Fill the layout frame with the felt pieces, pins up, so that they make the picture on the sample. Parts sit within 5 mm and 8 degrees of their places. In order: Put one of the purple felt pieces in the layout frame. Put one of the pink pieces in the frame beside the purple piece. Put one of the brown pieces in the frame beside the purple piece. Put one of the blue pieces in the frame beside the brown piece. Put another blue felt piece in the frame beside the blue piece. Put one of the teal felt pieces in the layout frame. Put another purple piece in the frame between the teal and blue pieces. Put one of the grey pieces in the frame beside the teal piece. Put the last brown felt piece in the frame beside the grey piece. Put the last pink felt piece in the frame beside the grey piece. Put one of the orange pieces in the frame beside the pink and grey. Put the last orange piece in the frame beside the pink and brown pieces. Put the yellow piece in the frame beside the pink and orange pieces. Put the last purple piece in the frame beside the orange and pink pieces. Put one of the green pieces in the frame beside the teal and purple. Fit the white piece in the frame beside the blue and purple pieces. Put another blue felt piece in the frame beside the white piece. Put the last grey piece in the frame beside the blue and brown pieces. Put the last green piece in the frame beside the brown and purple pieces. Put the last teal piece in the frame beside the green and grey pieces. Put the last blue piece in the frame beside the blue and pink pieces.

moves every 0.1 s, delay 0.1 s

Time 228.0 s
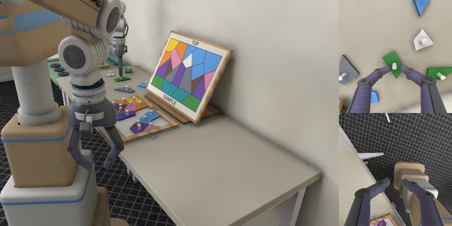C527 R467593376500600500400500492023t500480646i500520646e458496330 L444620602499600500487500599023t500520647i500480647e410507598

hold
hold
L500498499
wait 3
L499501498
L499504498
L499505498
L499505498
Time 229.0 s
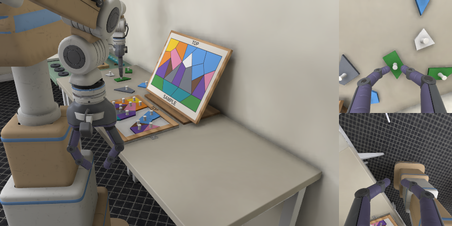C527 R467593376500600500400500492023t500480646i500520646e458496330 L444621602499600500487500599023t500520647i500480647e411508598

L499505499e507501499
L499504499
L500502499
hold
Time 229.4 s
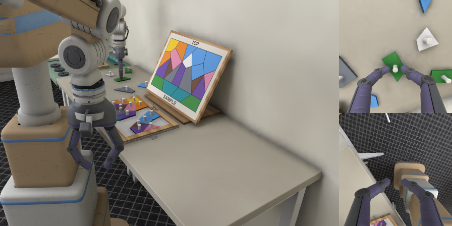C527 R467593376500600500400500492023t500480646i500520646e458497330 L444624601499600500487500599023t500520647i500480647e413509597

L499499500
hold
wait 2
Lt500494500i500506500
hold
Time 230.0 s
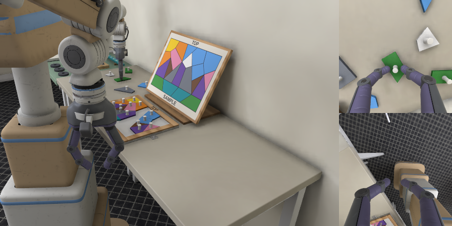C527 R467593376500600500400500492023t500480646i500520646e458497330 L444624601499600500487500599023t500520647i500480647e413509597

Lt500494500i500506500
Lt500494500i500506500
Lt500494500i500506500
Li500503499
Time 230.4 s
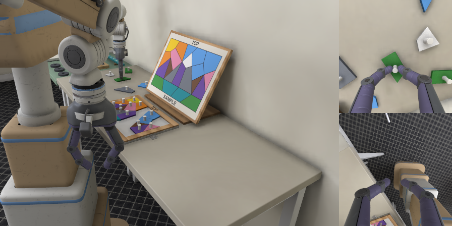C527 R467593376500600500400500492023t500480646i500520646e458497330 L444624602499600500487500599008t500512647i500487647e413509597

Lt500496498i500506497
hold
hold
hold
